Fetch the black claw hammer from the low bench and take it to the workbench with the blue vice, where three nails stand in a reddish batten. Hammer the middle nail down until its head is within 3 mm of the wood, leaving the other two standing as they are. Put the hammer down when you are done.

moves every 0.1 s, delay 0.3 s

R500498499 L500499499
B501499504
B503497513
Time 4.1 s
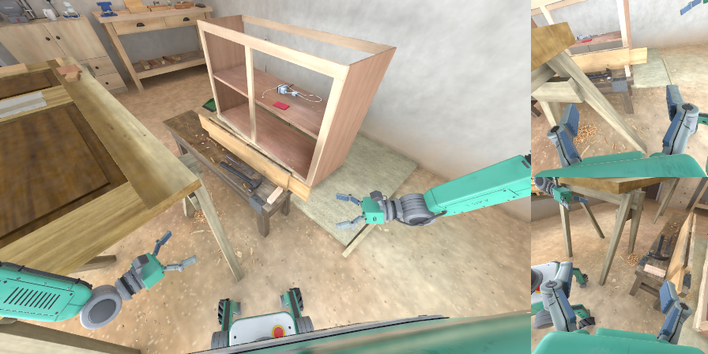C548 R564633326411539524531514594116e641534293 L434645304560527575579496438116e356559267

B505495526
B508492539
B511490551
B513488562
B515487570
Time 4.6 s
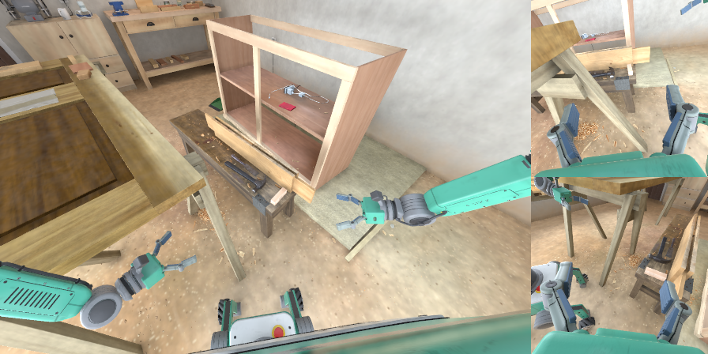C548 R564633326411539524531514594116e642534291 L435645304560527575579496438116e357559268

B516485576
B518485580
B518485581
B517485580
B516485577
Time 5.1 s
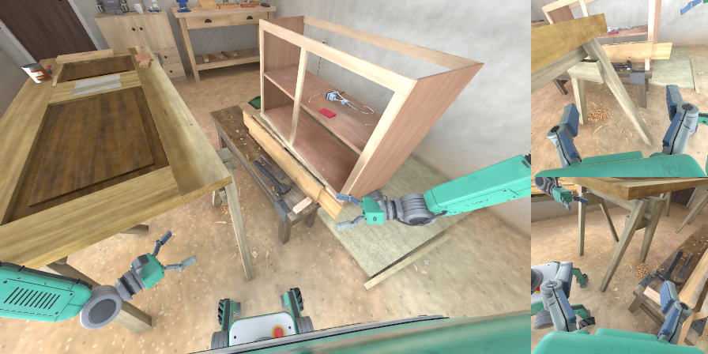C548 R564633326411539524531514594116e642534288 L435645304560527575579496438116e357559270

B515487570
B513488561
B511490551
R499498499 B508492540
B505495527
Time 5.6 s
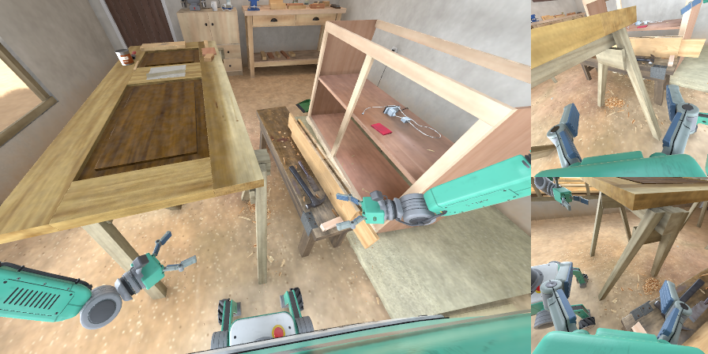C548 R564633326411539524531515594116e641534289 L434645304560527575579496438116e357559269

B502498513
hold
hold
hold
hold
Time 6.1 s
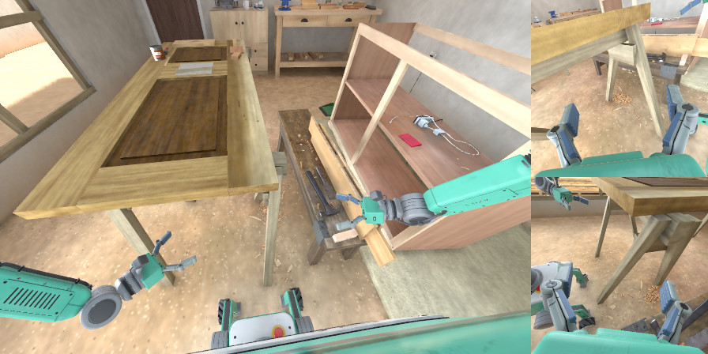C548 R564633326411539524531514594116e640534293 L434645303560527575579496438116e356559267

R504504505499505498500 L508486503498500502492
R508510512498509495500 L518472507495500504482
R512514517497513494500 L525460511493500506500
R513516519496515493496 L528457512492501507471
R514517520495516493500 L530454512492501507500
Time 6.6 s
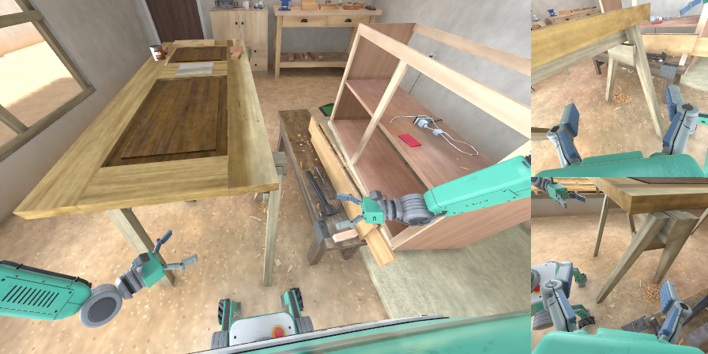C548 R565634327413541527536515592116e641534293 L437641305560529575579497438116e356558267

R514517521496516492495 L530453512492501507489
R515518521496517492500 L530454512492501508500e526447532
R515517521496517492500 L530454512492501508489e534439533
R515517520496516492500 L530454512492501508500e539434528
R515517520496516492497 L528454512492500507494e543430520
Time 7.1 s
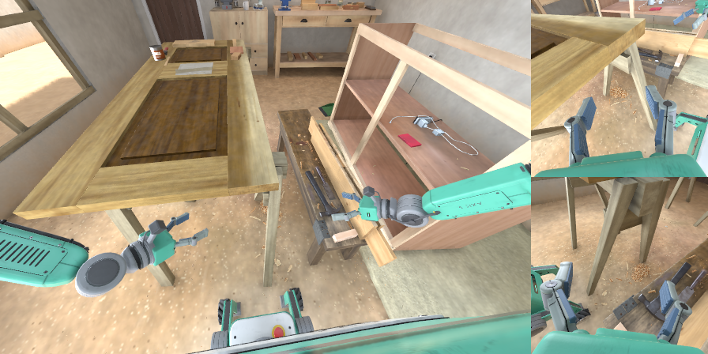C548 R572643338428553545560515579112e644539290 L451619310556546569578498438076e359538275

R514517520496517492500 L524453514493500506500
R515517520496517492500 L518452516494500505500
R515516520496517491500 L509450520496500503500
R515516521496517491497 L501449523
R514516520496517492500 L496449525
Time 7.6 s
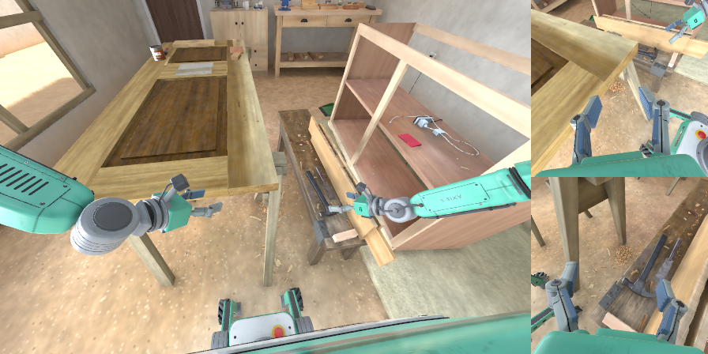C548 R579654348450565557581512557108e642544291 L465596317550562561578500437059e378505286

R514518521496516492500 L495449525500500500500e513456468
R512525522496514493500 L496449525e518458469
R508532523497512494500 L496450525
R503534519498508496500 L496453524
R499530515 L496457521
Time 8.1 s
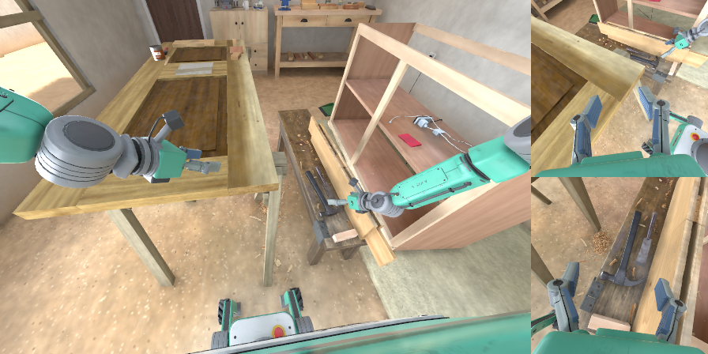C548 R587663359477575562595504531105e627544304 L466571329548564559577500437059e386477272

R498523509 L497464516
R498517506 L498472512
R498508503 L499484506
L498494502
hold
